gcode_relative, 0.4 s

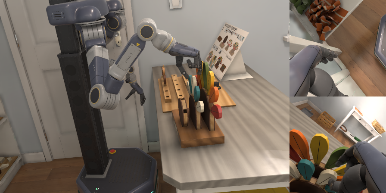R 493 -366 996, 20 2 -98, 96 17 20, 18, tips 15 24 124, 15 70 126, 7 44 69, -10 41 61, -22 40 55. L 92 359 563, -42 0 -91, -91 0 42, 96, tips 15 12 123, 21 -106 124, 4 -106 125, -13 -107 122, -28 -104 102. Base. Camera 470 -1275 1310, -17 90 -40, 99 13 -11

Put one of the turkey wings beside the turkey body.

T1 G91 G1 X-27.9 Y73.9 Z1.4 A-0.8 B-1.2 C0.0 S18.7
T1 M100 (thumb) -0.1 -0.3 1.0
T1 M100 (middle) 0.1 -1.5 4.0
T1 M100 (ring) 0.5 -0.9 3.1
T1 M100 (little) 0.2 -0.6 2.7
